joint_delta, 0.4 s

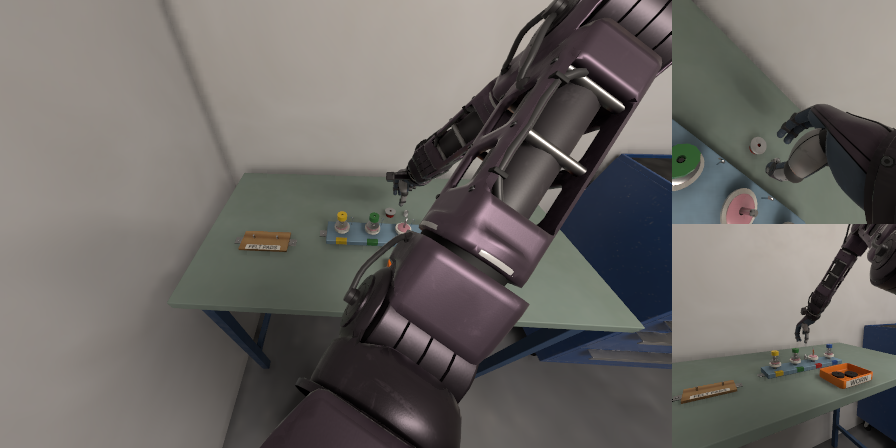R joints 20 134 -83 112 34 -12 114, 172 -607 955, 0 0 -100, 48 -88 0, 35, tips 13 16 104, 20 64 105, 6 63 105, -8 34 55, -18 32 50. Torso joints 648. Base. Head -61 46. Camera 88 -74 1370, 34 -61 -72, -88 -48 0

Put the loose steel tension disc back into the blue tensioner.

R525386492410482469494500t500501500i500499500m500499500r500500500l500501501 B500500500
